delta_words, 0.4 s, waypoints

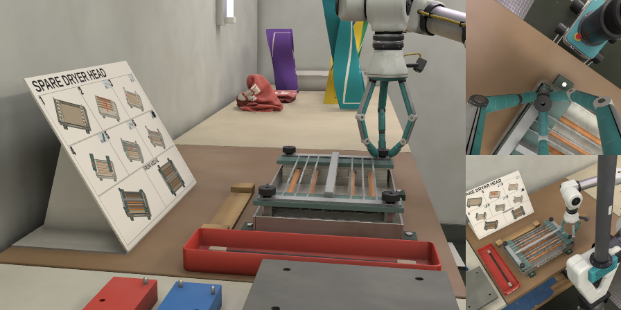R 303 259 1233, 0 100 0, -13 0 -99, 21, tips 0 -17 198, 14 8 199, -15 8 199. Camera 325, 0 21 98, 100 0 0

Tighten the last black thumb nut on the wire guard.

R right 0 ccw 22 open 3t500499500i501501500m498501500
